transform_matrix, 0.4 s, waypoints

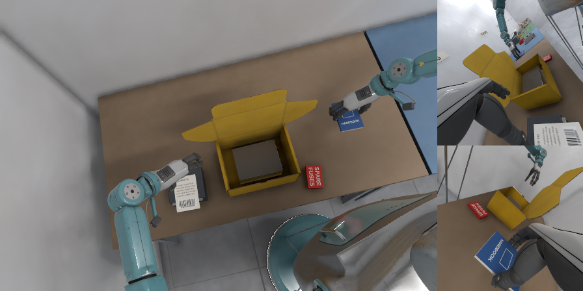R 406 -238 103, 1 0 -100, 30 95 0, 70, tips 15 5 125, 21 90 126, 4 90 125. L 455 321 197, 12 -15 -98, -23 96 -18, 96, tips 15 12 123, 21 -106 124, 4 -106 125. Base. Camera 171 253 1096, 33 -6 -94, -46 -88 -10
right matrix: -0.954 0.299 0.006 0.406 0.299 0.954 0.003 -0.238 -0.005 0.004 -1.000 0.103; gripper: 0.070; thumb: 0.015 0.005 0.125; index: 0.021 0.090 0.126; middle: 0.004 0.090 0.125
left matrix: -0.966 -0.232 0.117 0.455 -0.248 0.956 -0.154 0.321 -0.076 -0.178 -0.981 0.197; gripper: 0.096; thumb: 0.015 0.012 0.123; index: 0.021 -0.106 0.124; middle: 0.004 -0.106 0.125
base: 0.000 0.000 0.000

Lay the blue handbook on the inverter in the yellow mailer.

right matrix: -0.968 0.251 -0.003 0.377 0.251 0.968 0.010 -0.108 0.005 0.009 -1.000 0.146; gripper: 0.055; thumb: 0.015 0.014 0.125; index: 0.021 0.084 0.126; middle: 0.004 0.086 0.125
left matrix: -0.966 -0.232 0.117 0.455 -0.249 0.956 -0.154 0.321 -0.076 -0.178 -0.981 0.197
